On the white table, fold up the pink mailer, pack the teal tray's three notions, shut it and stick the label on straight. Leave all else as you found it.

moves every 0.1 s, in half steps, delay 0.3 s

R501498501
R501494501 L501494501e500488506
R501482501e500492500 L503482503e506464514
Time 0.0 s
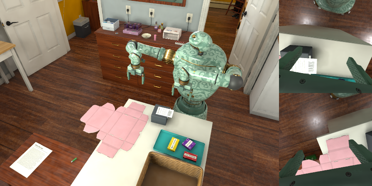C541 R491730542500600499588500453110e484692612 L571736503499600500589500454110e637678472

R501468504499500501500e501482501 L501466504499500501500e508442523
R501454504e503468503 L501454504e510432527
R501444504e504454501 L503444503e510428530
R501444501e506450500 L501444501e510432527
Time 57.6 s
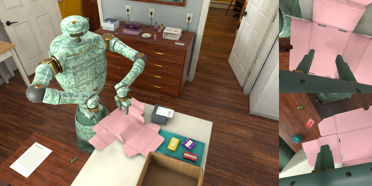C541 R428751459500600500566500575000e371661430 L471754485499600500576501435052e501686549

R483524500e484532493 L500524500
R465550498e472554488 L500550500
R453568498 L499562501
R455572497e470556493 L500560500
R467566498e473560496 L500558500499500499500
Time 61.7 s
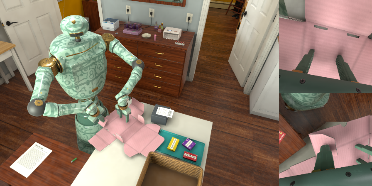C541 R436769477525593528562463569000e366686429 L470774485500600500576500435054e496699549

hold
hold
R496486493 L500524500
R490470484
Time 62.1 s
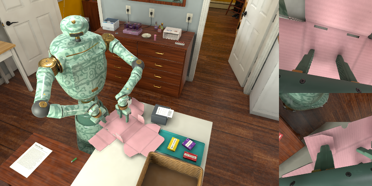C541 R437772479525593528562463569000e368688429 L470774485500600500576500435054e496699549

R479462473 L500526500
R472464463e453466490
R466478457e448474493
R465492450499500501530e449484497
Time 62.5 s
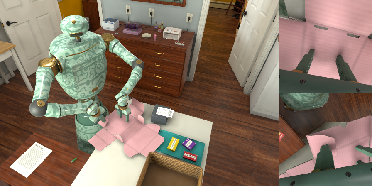C541 R435768477525593528562463569000e366687429 L470774485500600500576500435054e496699549

R471496433490500510500e469480497
R482494414480500520540
R501500398473500524540
R515508390472500525540
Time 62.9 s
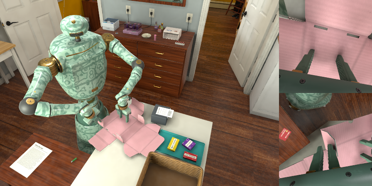C541 R428764468524593527562464570027e355681427 L470774485500600500576500435054e496699549

R526518398474500522534
R533528417479500518500
R527536445486500511500
R516540470493500507500
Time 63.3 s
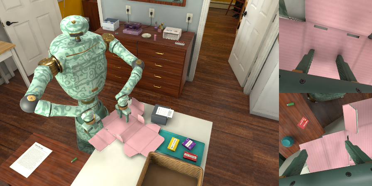C541 R428764447509599509566487574104e359677427 L470774485500600500576500435054e496699549

R507540487
R504536496
R503522497
R504510499499500499489
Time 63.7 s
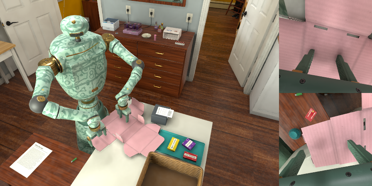C541 R432771438501600502567498574104e369679428 L470774485500600500576500435054e496699549

R506508503
R507508504
hold
R506508503501500501500
